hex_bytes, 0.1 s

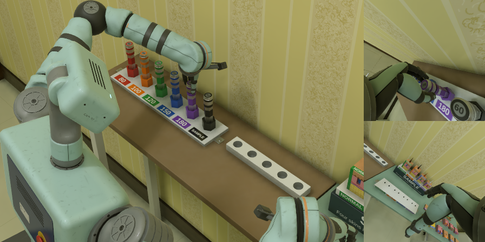R 208 908 632, 0 100 0, 82 0 57, 81, tips 13 -10 103, 18 89 104, 3 90 105. L -30 1110 1366, 0 100 0, 29 1 -96, 33, tips 12 -17 105, 20 -62 106, 6 -62 105. Base. Camera 1237, -3 67 74, 100 5 0

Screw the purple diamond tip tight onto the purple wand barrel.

8008008008008008000008008008008008008008008008008018007FC7FE8047F59C57FF7DE800804825801800814800800800800
